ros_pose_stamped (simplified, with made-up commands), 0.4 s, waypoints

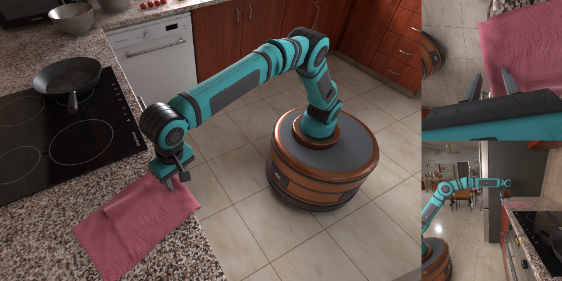R 528 794 914, 0 0 -100, 48 88 1, 44. Camera 294 1121 1512, 23 -63 -74, -95 -31 -4
pose: {position: {x: 0.5278, y: 0.7939, z: 0.9136}, orientation: {x: 0.248, y: 0.969, z: 0.003, w: 0.001}}
gripper: {position: 0.0435}

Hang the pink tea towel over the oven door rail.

pose: {position: {x: 0.5276, y: 0.7940, z: 0.9088}, orientation: {x: 0.248, y: 0.969, z: 0.000, w: -0.001}}
gripper: {position: 0.0000}
